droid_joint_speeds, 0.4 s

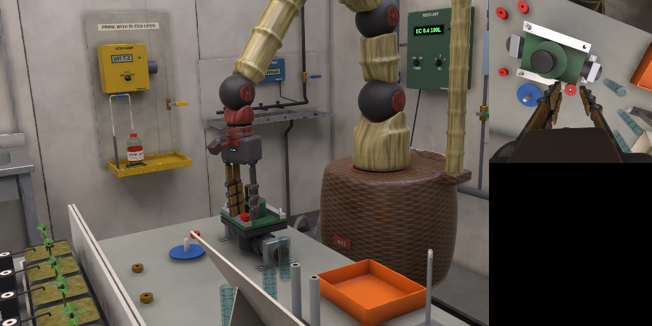R joints 4 5 34 104 0 38 166, 505 -36 138, -2 0 -100, -16 99 0, 40. Torso joints 269. Camera 1183 867 513, -59 -78 -23, -79 61 -5

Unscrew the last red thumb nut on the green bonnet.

[0.00, 0.01, 0.00, 0.00, 0.00, -0.01, 0.00, 0.88, 0.000]
